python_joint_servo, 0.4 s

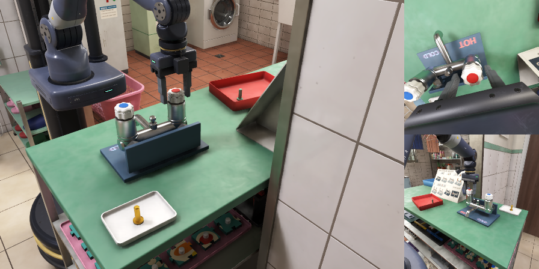R joints -10 45 63 1 72 13, 597 101 156, 0 1 -100, 6 100 1, 62. Torso joints 525. Base. Camera 1280 -358 552, -66 53 -54, 63 78 1
arm.servo_j([-0.182, 0.777, 1.103, 0.011, 1.260, 0.235])
arm.gripper.move(0.062)
torso.move(0.525)
base.move(0.000, 0.000, 0.000)

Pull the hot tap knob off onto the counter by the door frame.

arm.servo_j([-0.182, 0.779, 1.099, 0.010, 1.264, 0.235])
arm.gripper.move(0.018)
